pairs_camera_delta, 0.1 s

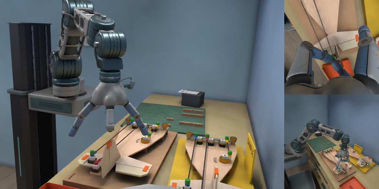R -98 115 835, -4 97 24, 14 25 -96, 4, tips 0 -11 128, 107 0 151, 0 12 128, -107 0 150. Base. Camera 1254, 4 -97 -24

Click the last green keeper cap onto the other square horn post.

position x=-21 y=+21 z=-39 rotation rx=-0.5 ry=+6.7 rz=+1.7 grip=-4 thumb thumb_x=+0 thumb_y=+1 thumb_z=-1 index index_x=+1 index_y=+0 index_z=+0 middle middle_x=+0 middle_y=-2 middle_z=-2 ring ring_x=+0 ring_y=+0 ring_z=+0 | base forward=+0 left=+0 turn_left=+0.0
